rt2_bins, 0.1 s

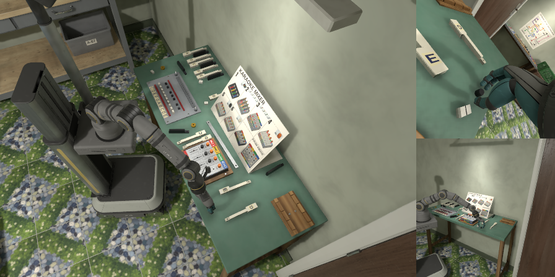R 527 -404 20, 0 0 -100, 50 -86 0, 27, tips 12 20 104, 20 59 105, 6 59 105. Base. Camera 497 -791 1247, 3 51 -86, 100 -5 1

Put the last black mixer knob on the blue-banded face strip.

0 128 128 128 128 128 128 168 128 128 128 128 128 128 128 128 128 128 128 128
